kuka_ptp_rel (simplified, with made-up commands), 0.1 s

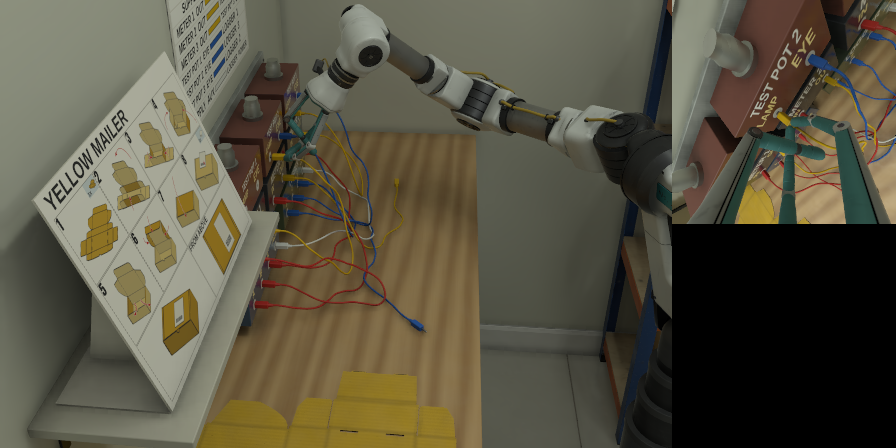R joints 69 70 -25 92 -121 96 26, 640 -541 275, 56 -24 -79, -73 30 -61, 45, tips 0 53 154, 6 15 199, -7 16 199. Torso joints 261. Base. Camera 891 945 1038, -20 -82 -53, -97 25 -3

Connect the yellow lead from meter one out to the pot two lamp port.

PTP_REL {A1 0.39, A2 -0.40, A3 -0.13, A4 -0.66, A5 -0.34, A6 0.02, A7 -0.42}
GRIP(33.1)
